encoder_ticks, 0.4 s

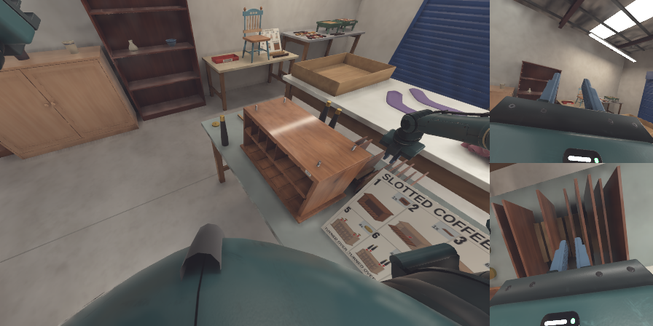R joints 91 68 -124 54 91 -54 63, 460 -679 166, 11 -32 -94, -95 -32 0, 15. L joints 72 68 -53 129 -11 -50 85, 521 260 667, 89 -9 45, -10 -100 0, 42. Torso joints 380. Base. Head -11 47. Camera 108 -15 647, 67 -12 -73, -18 -98 0
3085,2816,639,2665,3089,1437,2766,15,2868,2822,1449,3511,1923,1483,3020,42,380,0,0,2048,1927,2585

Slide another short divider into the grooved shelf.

3064,2809,644,2644,3103,1452,2753,15,2868,2822,1449,3511,1922,1483,3021,42,380,0,0,2048,1927,2585
